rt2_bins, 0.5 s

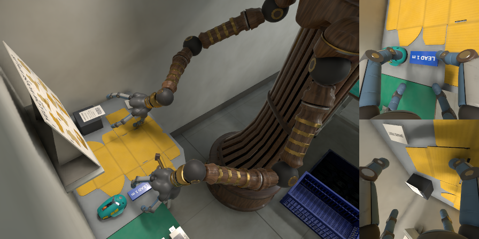R 870 -11 902, 74 -31 -60, 40 92 1, 190, tips 0 -105 179, 104 0 179, 0 105 179, -105 0 179. L 766 425 857, 59 -16 -79, -26 -97 0, 116, tips 0 68 179, 68 0 179, 0 -67 179, -67 0 179. Base. Camera 751 856 1808, -14 -65 -75, -99 14 6

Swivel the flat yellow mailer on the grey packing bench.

0 111 124 128 128 128 128 7 128 128 128 128 128 128 128 128 128 128 128 128 128 129 129 128 128 128 103 128 128 128 128 128 128 128 128 128 128 128 128 128 128 128
